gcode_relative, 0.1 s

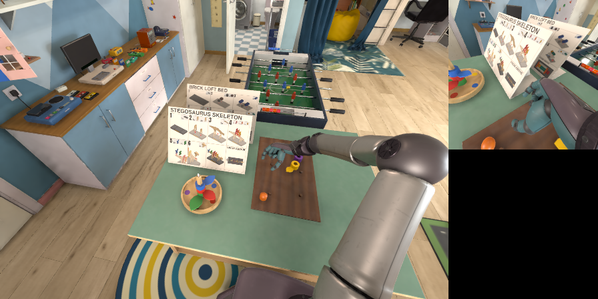R 578 179 141, -37 33 -87, 67 74 0, 37, tips 15 11 124, 15 83 125, 7 43 74, -10 40 66, -22 39 60. Base. Camera 6 171 811, 63 24 -74, 36 -93 0

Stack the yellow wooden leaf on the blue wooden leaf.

G91 G1 X13.8 Y-19.3 Z-7.1 A-0.1 B-0.1 C-1.4 S37.8
